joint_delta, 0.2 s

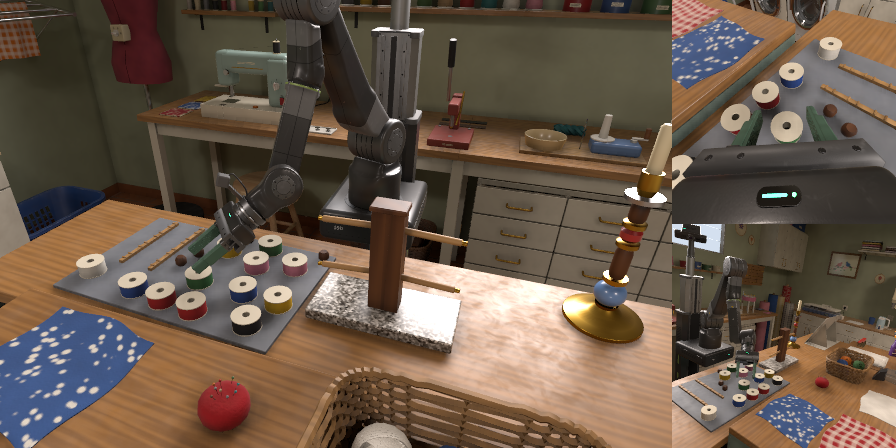R joints 22 43 113 -137 36 -19, 562 -244 72, 52 -64 -57, -78 -63 0, 63. Torso joints 406. Base. Camera 1212 255 570, -84 -27 -48, -31 95 0

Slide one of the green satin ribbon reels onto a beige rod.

R501505499495503505500 B500500500
